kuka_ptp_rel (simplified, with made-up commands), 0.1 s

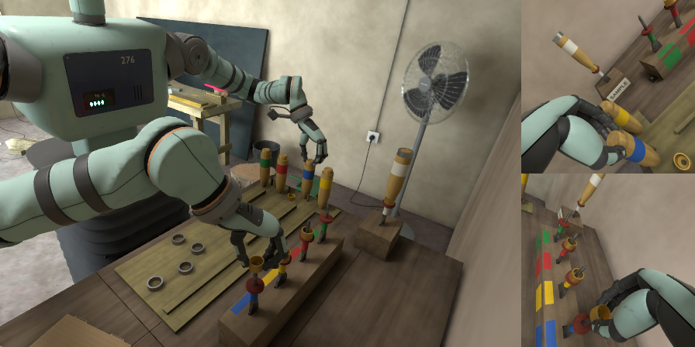R joints 63 35 -40 88 82 -84 37, 579 -64 168, -2 3 -100, 76 64 0, 16, tips 11 25 105, 20 52 106, 6 53 105. L joints 5 63 2 127 72 -89 61, 423 359 130, 1 0 -100, -100 0 -1, 16, tips 13 -24 104, 20 -53 105, 5 -53 105. Torso joints 252. Base. Camera 775 -315 491, -54 69 -48, 77 64 5

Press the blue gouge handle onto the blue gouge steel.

R: PTP_REL {A1 -0.62, A2 -0.15, A3 -0.14, A4 0.05, A5 -0.68, A6 0.59, A7 -0.29}
R: GRIP(0.8)
L: GRIP(1.2)
